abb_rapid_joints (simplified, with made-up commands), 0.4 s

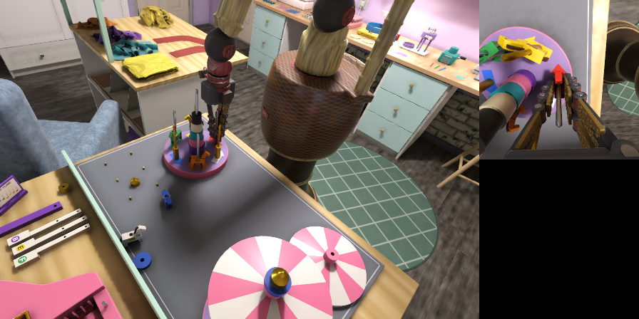R joints -18 8 46 105 0 20 -95, 456 132 85, -1 1 -100, -92 -39 1, 17. Torso joints 250. Camera 638 780 618, -29 -66 -70, -95 29 12
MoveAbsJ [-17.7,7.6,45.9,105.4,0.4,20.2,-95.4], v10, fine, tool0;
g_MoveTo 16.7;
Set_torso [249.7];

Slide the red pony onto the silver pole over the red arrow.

MoveAbsJ [-17.8,8.2,46.3,105.0,0.6,19.5,-95.6], v20, fine, tool0;
g_MoveTo 29.9;
